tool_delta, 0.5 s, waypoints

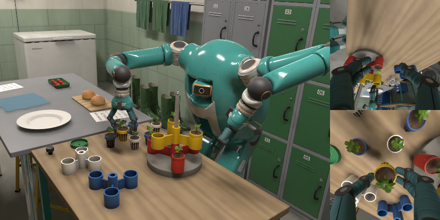R -160 547 1227, 0 100 0, 99 0 -17, 44, tips 0 -31 145, 12 30 147, -12 30 147. L 203 474 960, -38 90 21, -48 0 -88, 61, tips 0 40 146, 12 -39 147, -12 -39 147. Base. Camera 675, 1 35 94, 100 -3 0

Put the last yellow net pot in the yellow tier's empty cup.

R458596401500500500486t500509498i500493499m500494499 L500500500500500500501t500501500i500500500m500499500 B500500500
